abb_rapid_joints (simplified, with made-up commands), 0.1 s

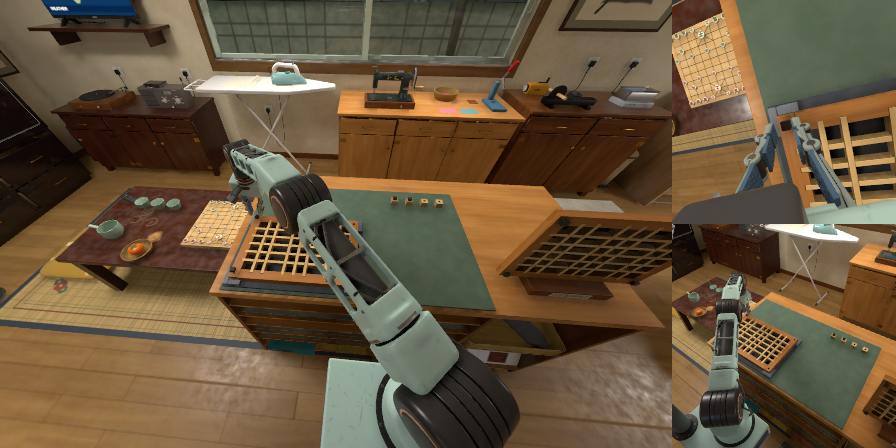R joints -41 71 4 34 -4 62 42, 594 508 84, 16 15 -98, 3 -99 -15, 26. Torso joints 340. Base. Head 5 48. Camera -1 142 695, 67 6 -74, 9 -100 0
MoveAbsJ [-40.8,71.4,3.7,34.0,-3.6,62.1,42.0], v10, fine, tool0;
g_MoveTo 25.9;
Set_torso [340.3];
Set_base [0.0,0.0,0.0];
Set_head [5.0,47.7];

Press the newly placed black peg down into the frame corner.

MoveAbsJ [-40.9,71.3,3.7,34.3,-3.6,62.0,42.2], v20, fine, tool0;
g_MoveTo 0.0;
Set_head [5.1,47.7];
